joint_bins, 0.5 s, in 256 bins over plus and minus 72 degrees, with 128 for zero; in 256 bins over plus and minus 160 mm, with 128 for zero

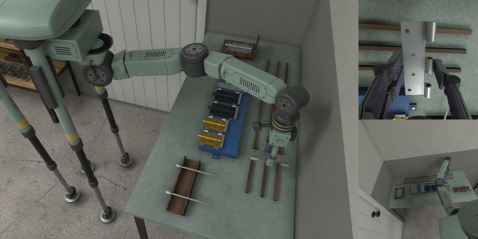R joints -9 99 87 50 82 96 143, 872 -205 90, 0 -6 -100, -9 -99 6, 46. Torso joints 607. Base. Camera 654 -783 869, -11 66 -75, 99 16 0

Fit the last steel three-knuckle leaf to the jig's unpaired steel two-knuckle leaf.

128 128 128 128 128 128 128 77 128 131 189 128
